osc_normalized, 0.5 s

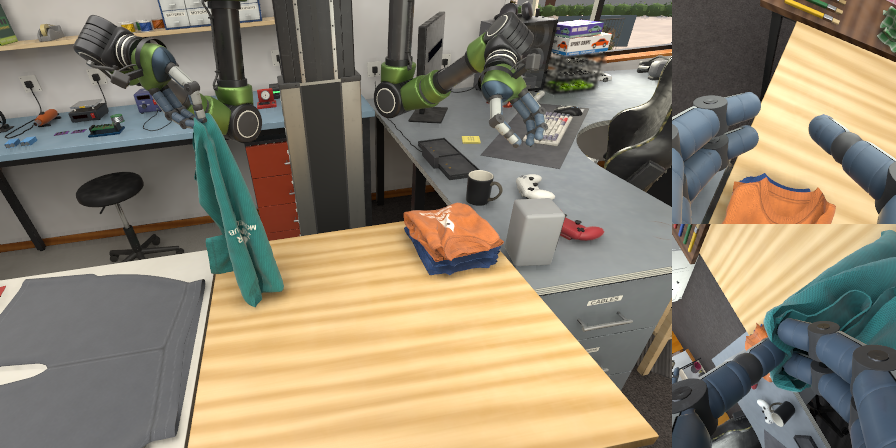R 385 -281 419, 37 52 -77, -44 -63 -64, 0, tips 0 -8 145, 12 5 147, -12 6 147. L 481 328 337, 70 13 -70, 27 -96 10, 30, tips 0 24 146, 12 -23 146, -12 -23 147. Base. Camera 1134 -121 632, -83 9 -55, 15 99 -7

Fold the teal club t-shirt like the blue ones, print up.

[0.002, 0.000, -0.001, 0.000, 0.000, 0.000, 1.00, 0.000, 0.000, 0.000, 0.000, 0.000, 0.000, 0.000, 0.000, 0.000, 0.002, 0.000, -0.001, 0.000, 0.000, 0.000, 0.52, 0.000, 0.000, 0.000, 0.000, 0.000, 0.000, 0.000, 0.000, 0.000, 0.000, 0.000, 0.000]
